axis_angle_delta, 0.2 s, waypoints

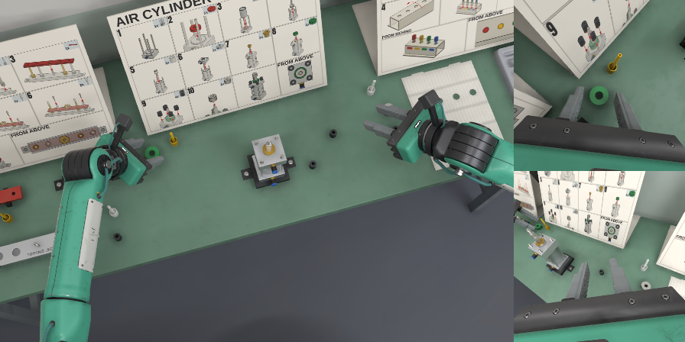R 685 -183 190, 67 48 -57, 59 -81 1, 32. L 801 269 34, 30 -50 -82, -86 -51 0, 48. Camera 291 169 1373, 29 -8 -95, -28 -96 0

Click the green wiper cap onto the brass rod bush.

right position: 0.0 0.0 0.0
left position: 0.3 -0.6 -1.2; rotation: 0.18 -0.57 0.80 0.1
